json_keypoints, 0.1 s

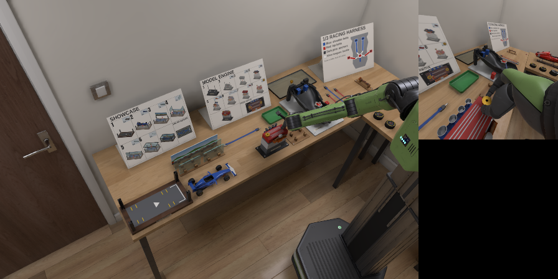R 303 -522 148, 22 -31 -92, -82 -57 0, 9, tips 15 31 124, 16 66 125, 6 43 65, -10 41 58. Base. Camera 924 547 1447, -12 -63 -77, -98 20 0
{"arm": {"points": [276.9, -484.6, 259.3, 315.3, -513.9, 148.5, 291.6, -530.4, 148.4], "thumb": [15.5, 30.6, 123.9], "index": [15.7, 65.8, 125.5], "middle": [6.2, 43.3, 65.1], "ring": [-10.0, 41.3, 57.8]}, "base": [0.0, 0.0, 0.000]}

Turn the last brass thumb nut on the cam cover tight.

{"arm": {"points": [263.4, -500.3, 259.6, 310.0, -510.2, 148.3, 292.6, -537.3, 148.1], "thumb": [14.5, 28.5, 123.9], "index": [15.7, 67.8, 125.5], "middle": [6.2, 43.4, 65.7], "ring": [-10.0, 41.3, 58.2]}, "base": [0.1, 0.0, 0.000]}
